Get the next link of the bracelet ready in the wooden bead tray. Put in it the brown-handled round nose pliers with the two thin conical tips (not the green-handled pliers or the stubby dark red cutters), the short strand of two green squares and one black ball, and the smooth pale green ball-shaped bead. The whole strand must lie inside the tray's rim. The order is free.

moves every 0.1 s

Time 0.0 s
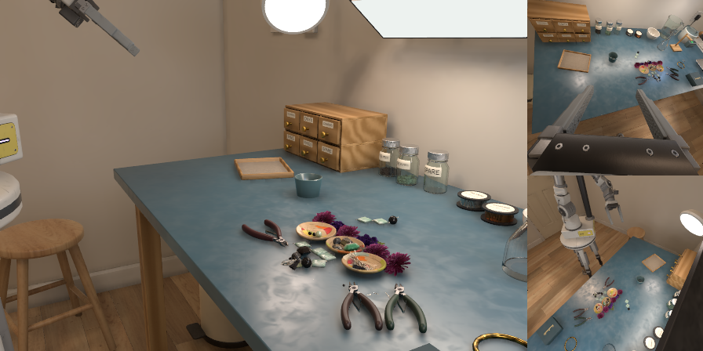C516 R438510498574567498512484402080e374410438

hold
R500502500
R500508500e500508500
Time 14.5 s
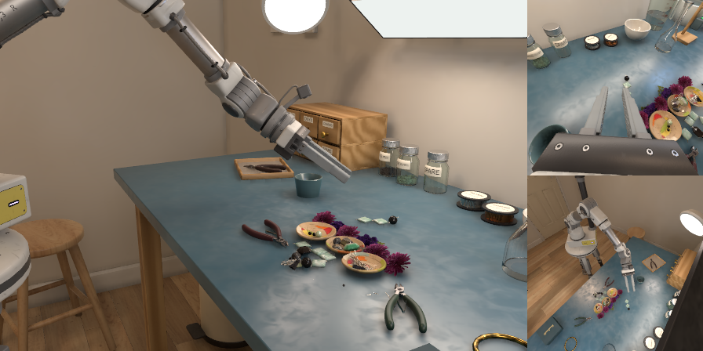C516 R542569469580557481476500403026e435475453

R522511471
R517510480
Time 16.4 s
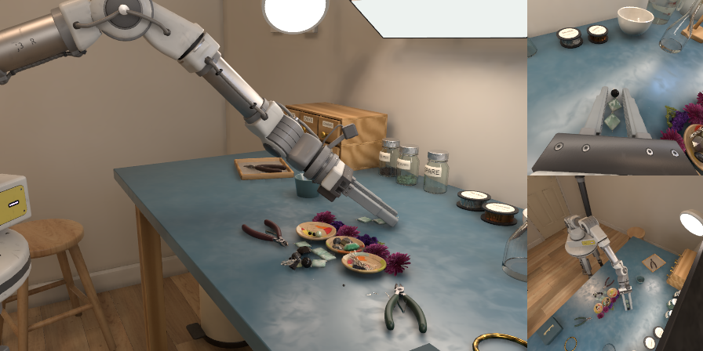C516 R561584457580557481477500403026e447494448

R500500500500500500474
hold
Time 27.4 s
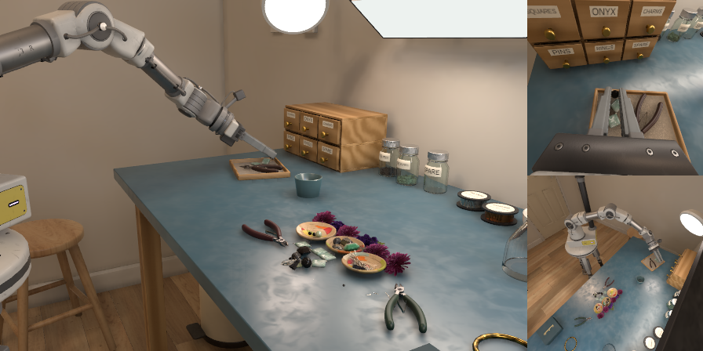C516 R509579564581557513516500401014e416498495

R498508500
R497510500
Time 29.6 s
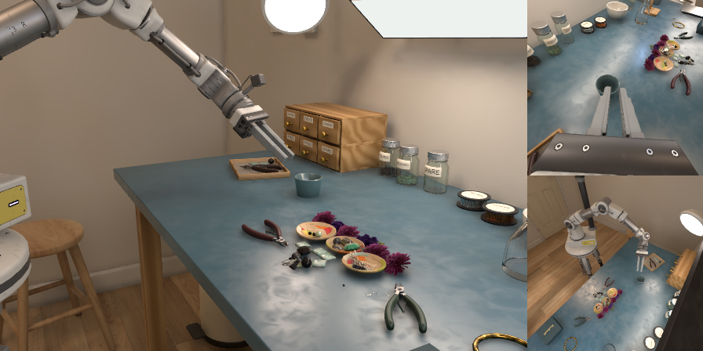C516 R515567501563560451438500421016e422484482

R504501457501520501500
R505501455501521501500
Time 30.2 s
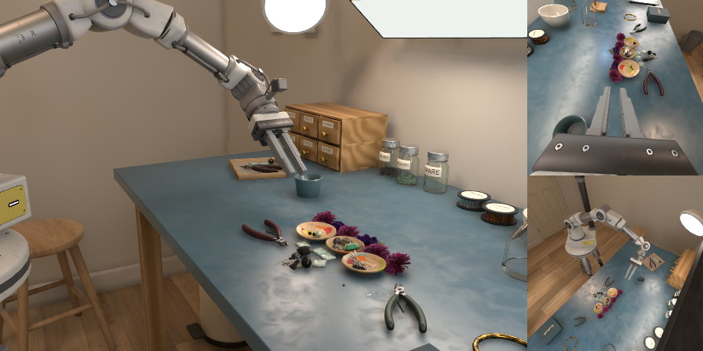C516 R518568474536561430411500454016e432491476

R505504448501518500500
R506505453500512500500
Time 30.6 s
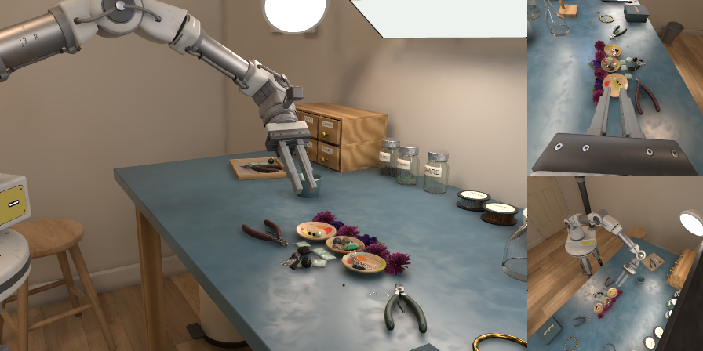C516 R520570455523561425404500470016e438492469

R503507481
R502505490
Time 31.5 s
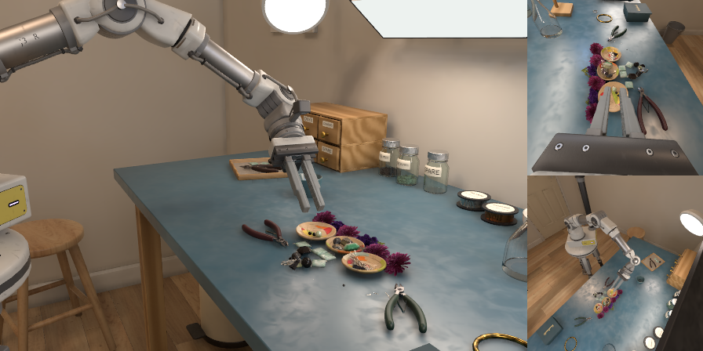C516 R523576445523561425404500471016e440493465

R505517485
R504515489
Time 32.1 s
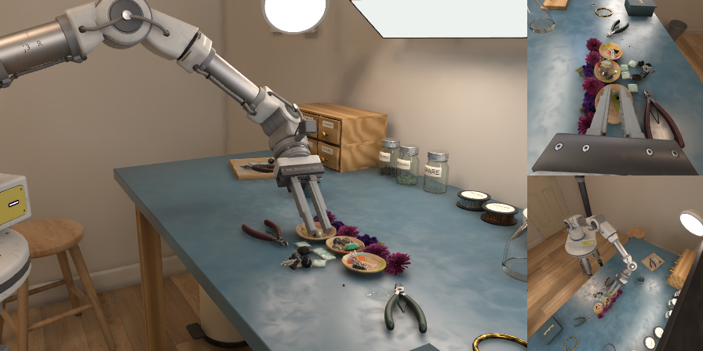C516 R525583440523561425404500471016e443497463

hold
R500500501500500500484
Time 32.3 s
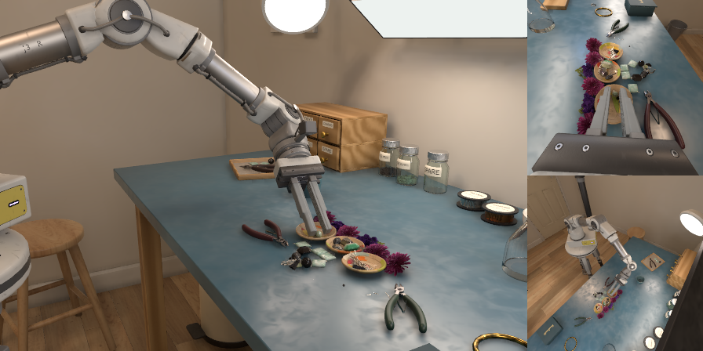C516 R525583440523561425404500471016e443497463

hold
hold
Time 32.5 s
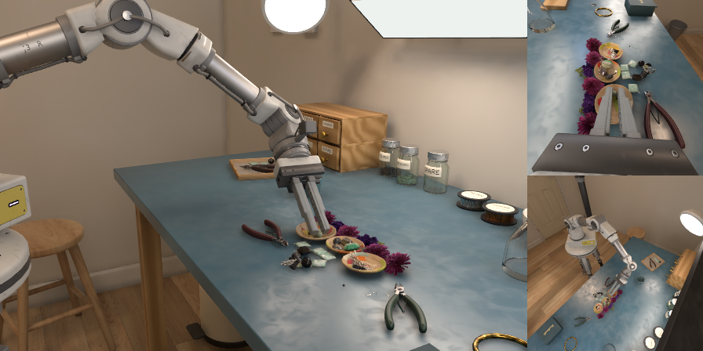C516 R525583440523561425404500471009e443497463

R499500500
R499499500
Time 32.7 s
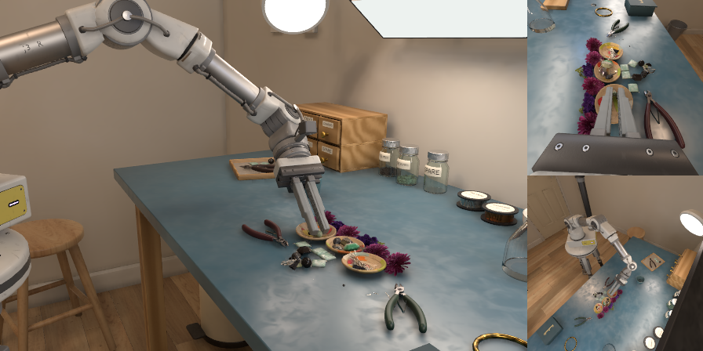C516 R524583440523561425404500471009e443497463

R500495500
R500490500
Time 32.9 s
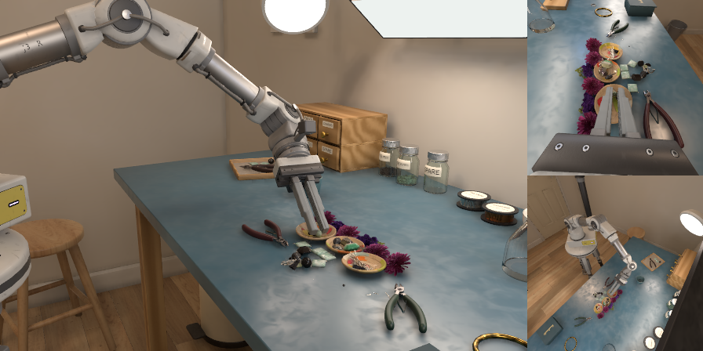C516 R524582440523561425404500470009e442496463

R500483501
R500479502
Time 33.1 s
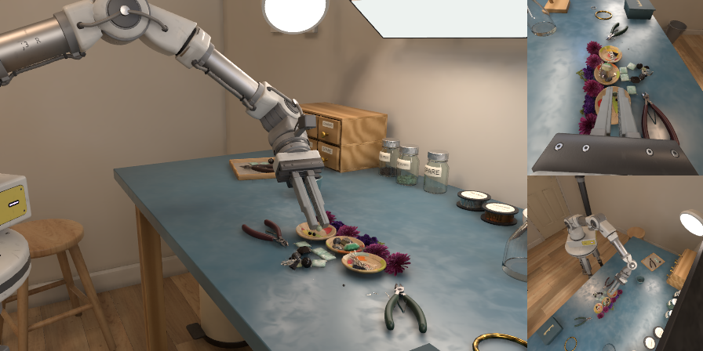C516 R524579440524561425404500471009e442494463

R499480504
R499483504
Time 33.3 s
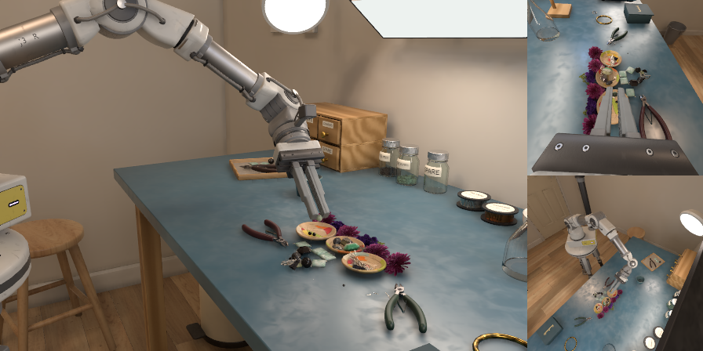C516 R524575441524562425404500470009e441492463

R499489503
hold
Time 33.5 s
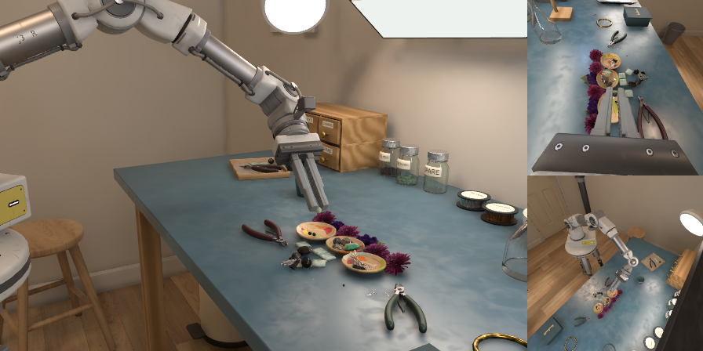C516 R524572441523561425404500471009e440491463

hold
hold
R498497507
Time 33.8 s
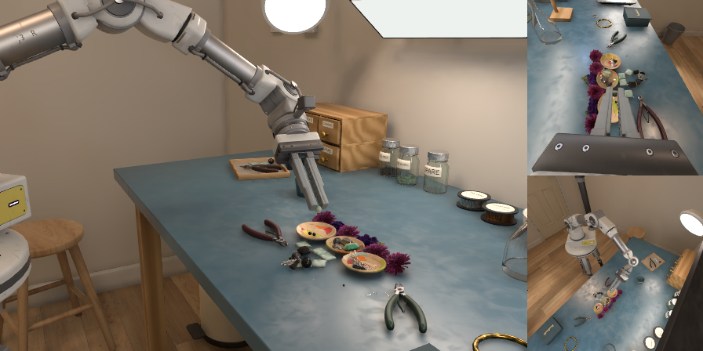C516 R524572442523561425404500471009e440491463

R495493517500498500500
R491492530500492500500
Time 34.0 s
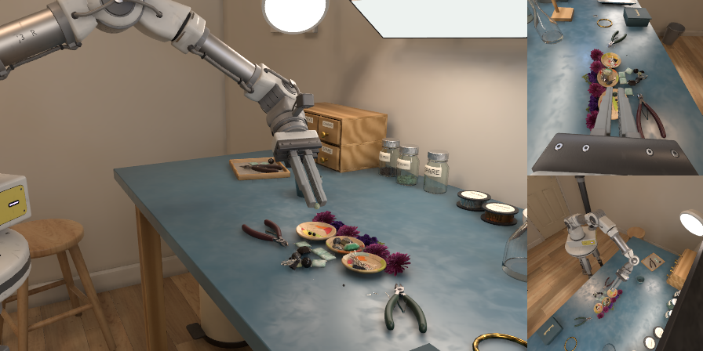C516 R523571444524561425405500470009e439490464

R488493538500487500500
R487495543499483500500
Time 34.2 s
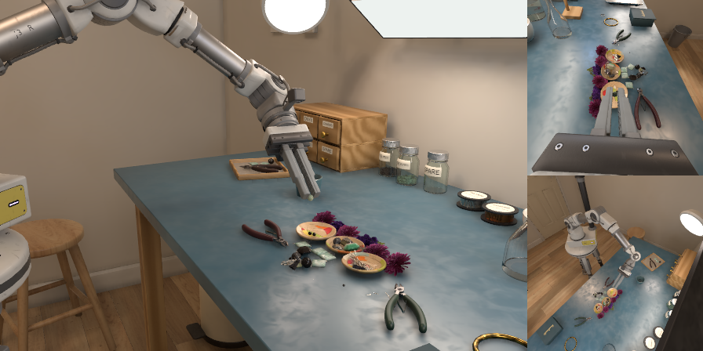C516 R521570452531561427408500461009e435486467

R487496543499481500500
R487498542500481500500
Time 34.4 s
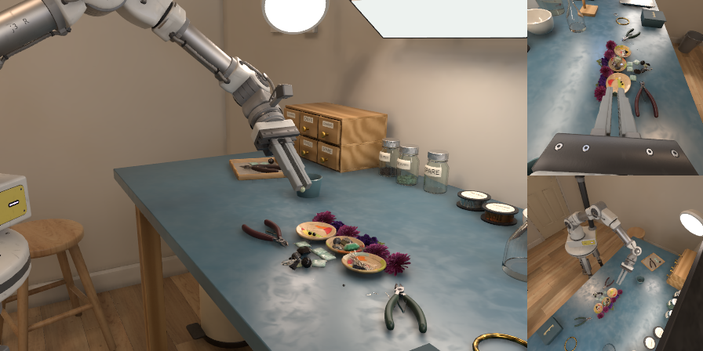C516 R518569461540561431414500450009e431482470

R488498540500481500500
R489499539500480500500
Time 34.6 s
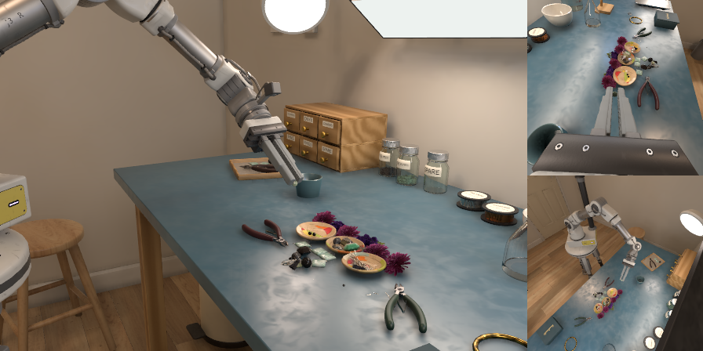C516 R516568469549561437421500439009e427479472

R489499537500480500500
R489499536500480500500
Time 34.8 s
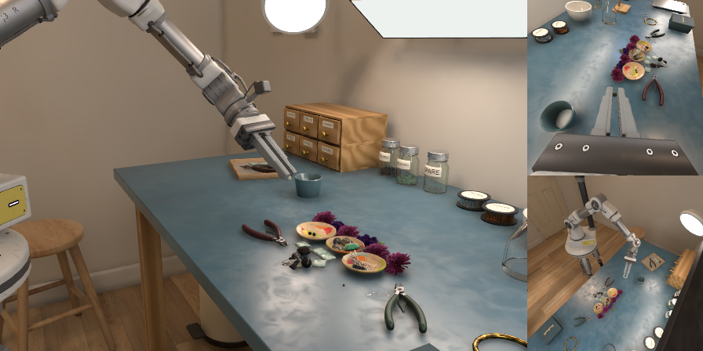C516 R513568476557561445431500428009e423475474

R489499536500481500500
R489500536500481500500
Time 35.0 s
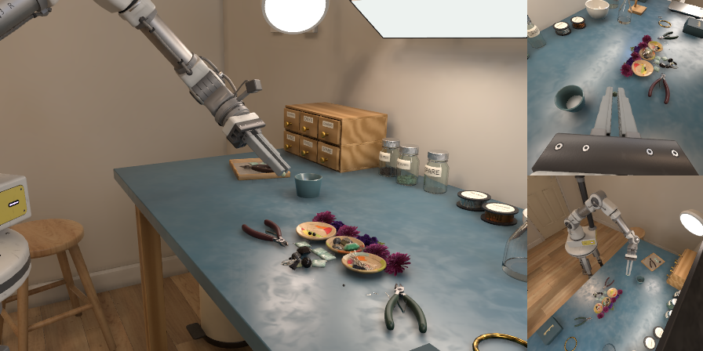C516 R511568483564560453441500419009e419473475

R489500536500480500500
R489501535500480500500
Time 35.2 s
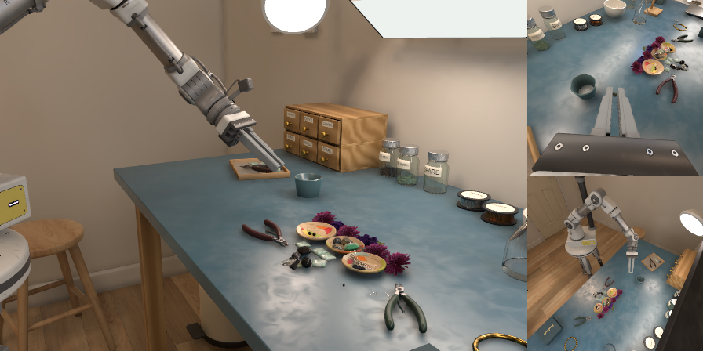C516 R509568491570560462452500412009e416471476

R489500536500480500500
R489501537500480500500
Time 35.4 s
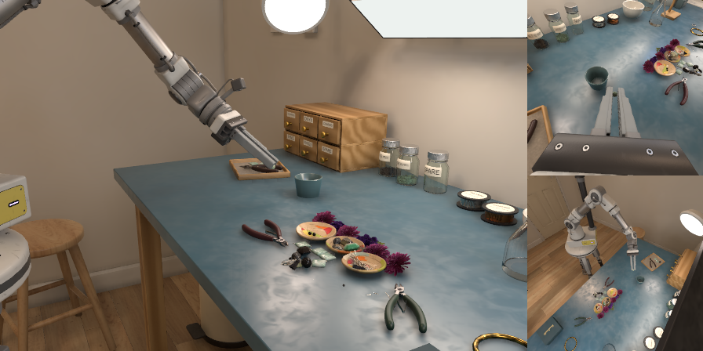C516 R506568498575560472465500406009e413469477

R488501537500480500500
R488501539500481500500
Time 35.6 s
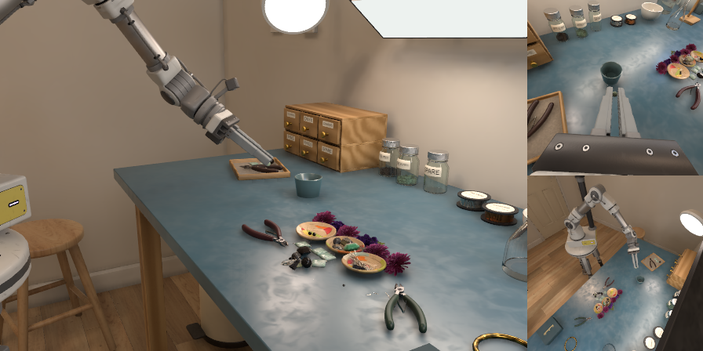C516 R504568505578560483478500402009e411468477

R488502540500481500500
R487504543500480500500
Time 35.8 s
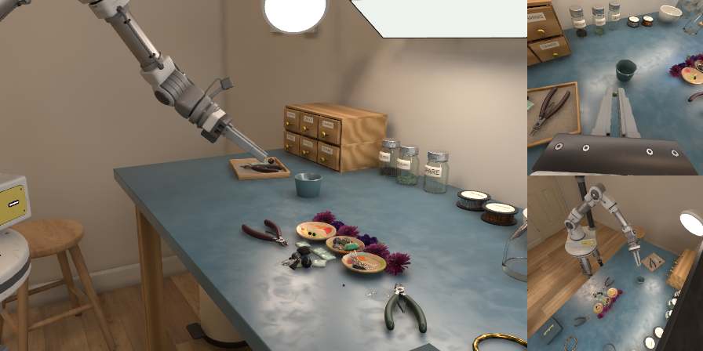C516 R502569513580560493491499400009e409467478

R486505545501480500500
R485508546501482500500
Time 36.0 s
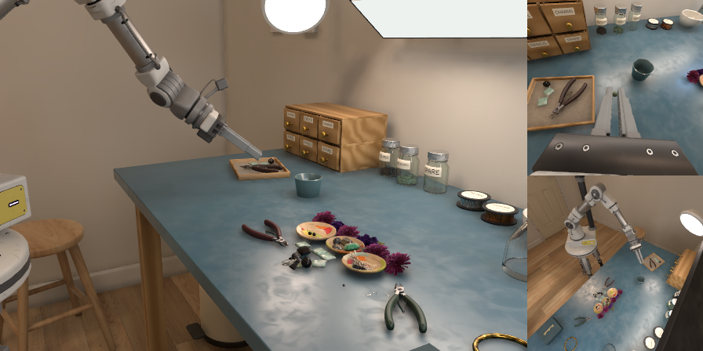C516 R499570522580560504506500400009e408467479

R486511544500485500500
R488515536500491500500
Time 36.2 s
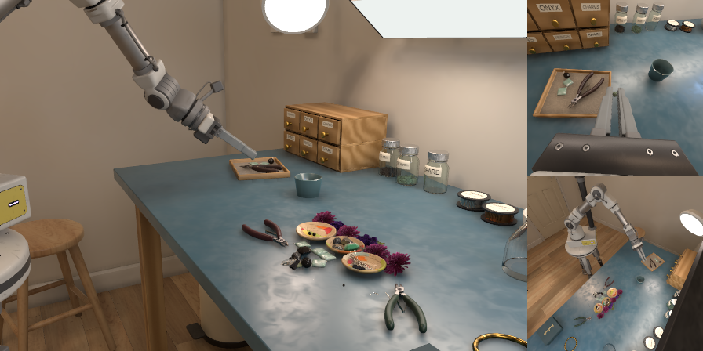C516 R496572531579560513516500401009e408469481

R492517527
R495517516
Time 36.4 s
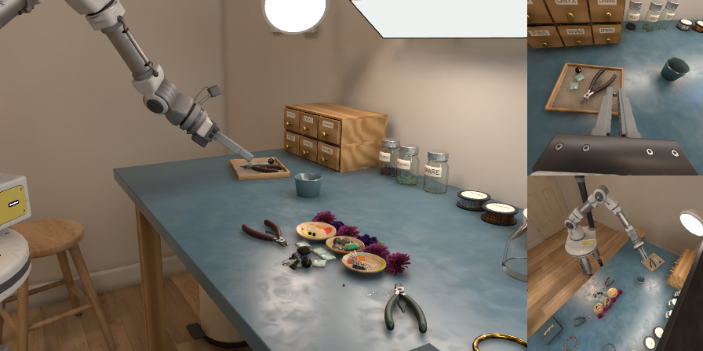C516 R494575537578560515519500402009e408472484

R498514508
R499507503
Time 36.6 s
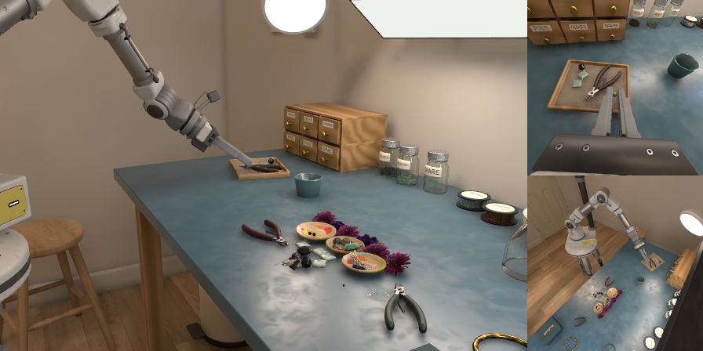C516 R493578539578560515519500402009e409475486

hold
R500500500
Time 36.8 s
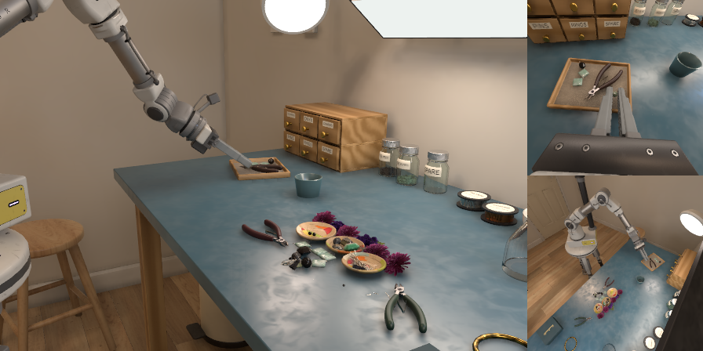C516 R493579540578560515519500402009e409475487

hold
hold
R500504500
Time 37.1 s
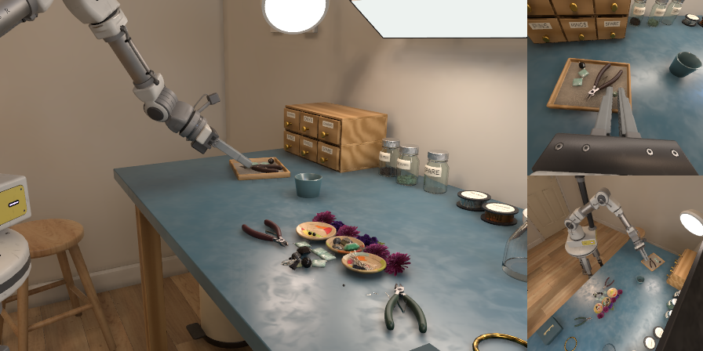C516 R493579539578560515519500402009e409475486

R499509500
R499511500
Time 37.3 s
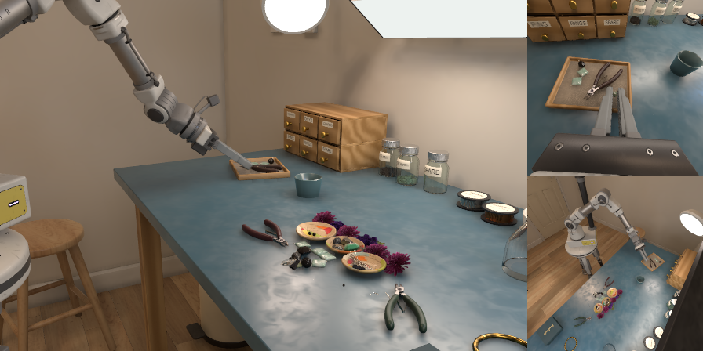C516 R493580539578560515519500402009e409476487

R499508500500500499510
R499504500500500500509
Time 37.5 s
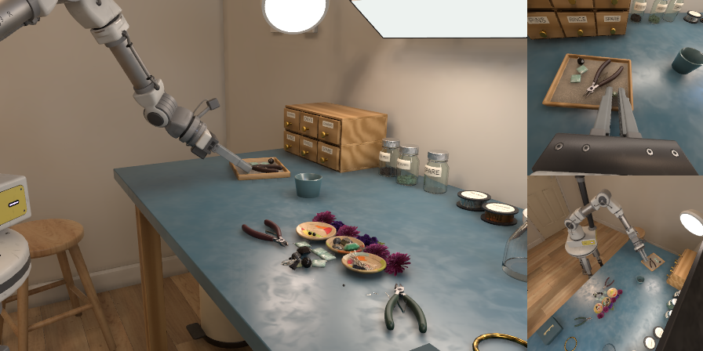C516 R493582539579560515519500402017e409478488

R499502500500500500500
R500500500
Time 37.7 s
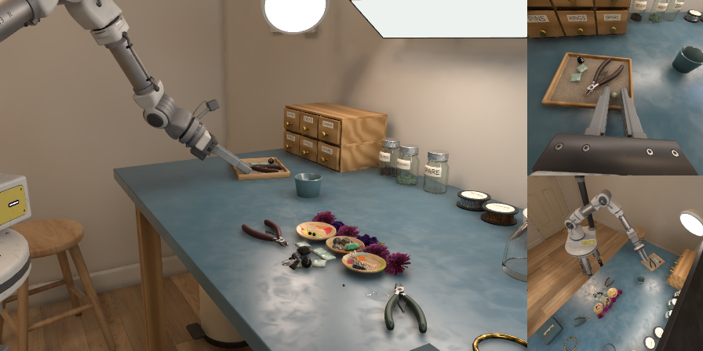C516 R493583539579560515519500402019e409478488

R500499500
R500492500
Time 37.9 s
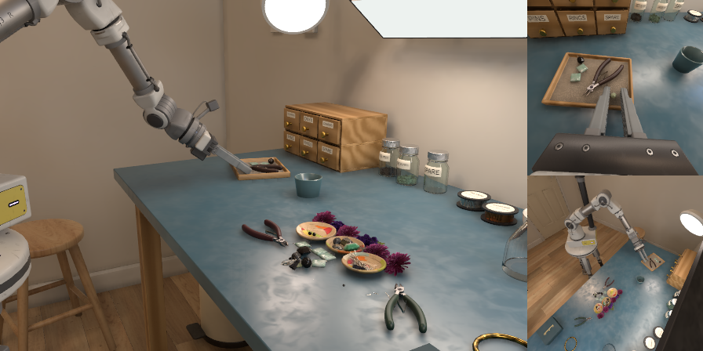C516 R493583539579560515519500402018e409478488

R498484499500500500506
R494474499
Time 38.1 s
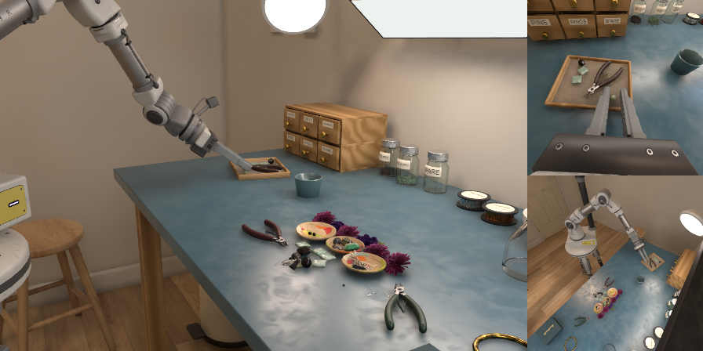C516 R492580539579560515519500402022e409476487

R489468498500500500529
R484465497
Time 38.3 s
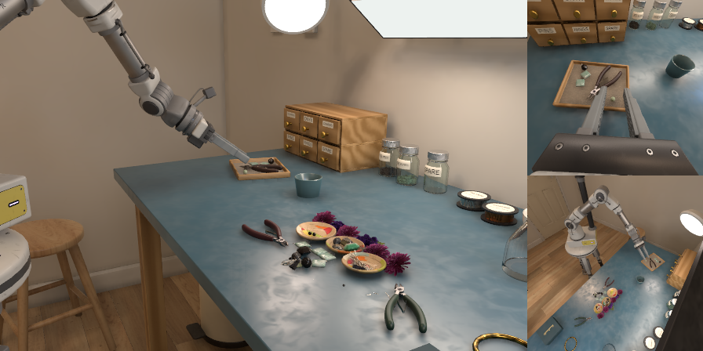C516 R490573539579560516519500402038e406471484

R480468496500500500532
R479472496
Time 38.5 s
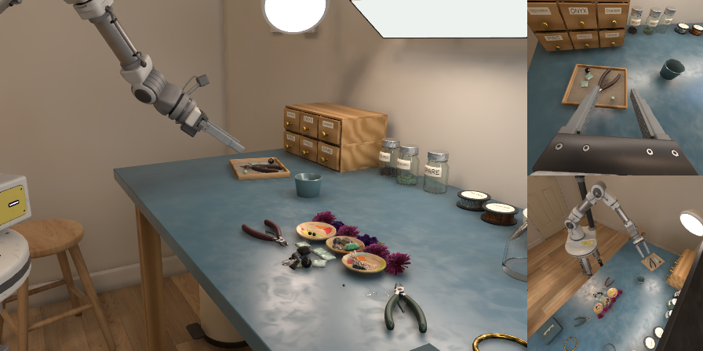C516 R486567538579560516519500402065e403466481

R481478496
R484484497
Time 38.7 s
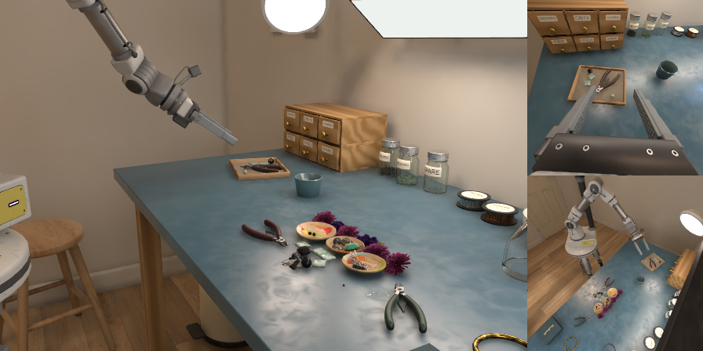C516 R482562537579560516519500402070e400462479

R488489498
R494495499
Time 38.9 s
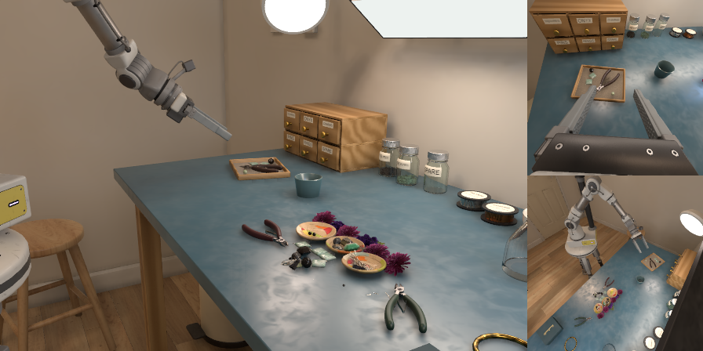C516 R480559537579560516519500402070e398460477

hold
R500500500
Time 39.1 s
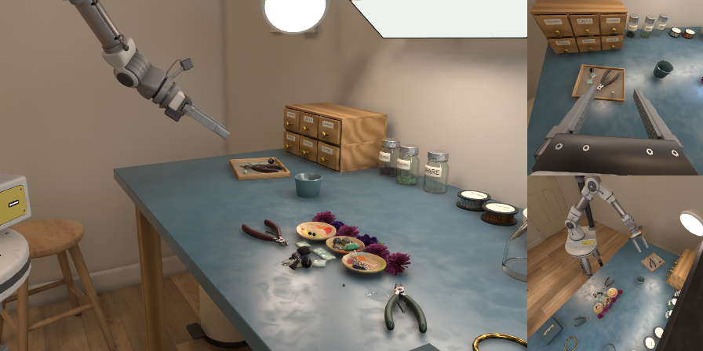C516 R479559537579560516519500402070e398459477

hold
hold
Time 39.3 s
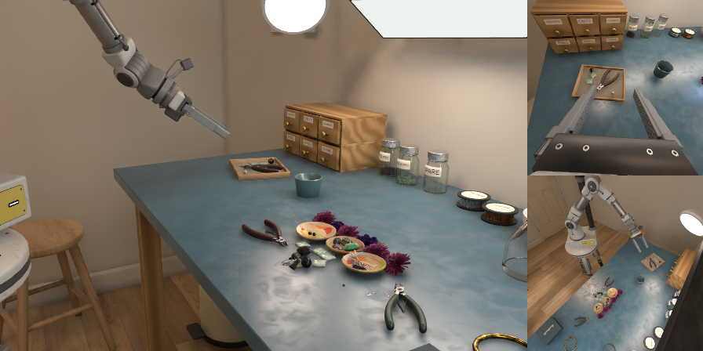C516 R479559537579560516519500402070e398459477

hold
hold
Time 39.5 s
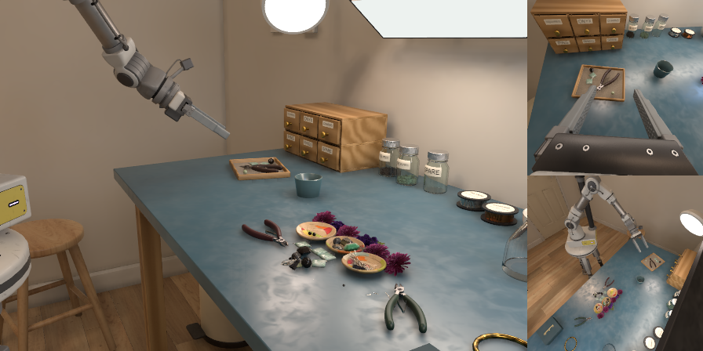C516 R479559537579560516519500402070e398459477

hold
hold
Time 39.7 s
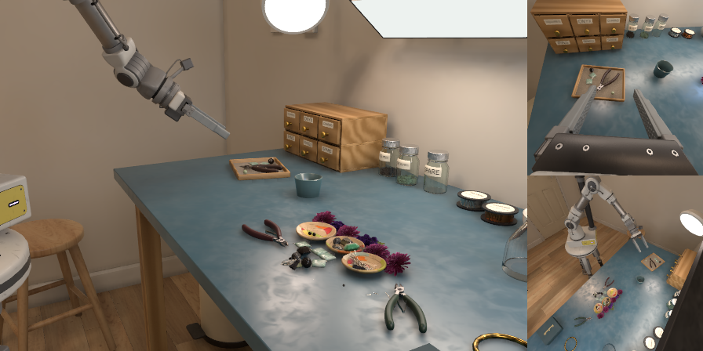C516 R479559537579560516519500402070e398459477

done
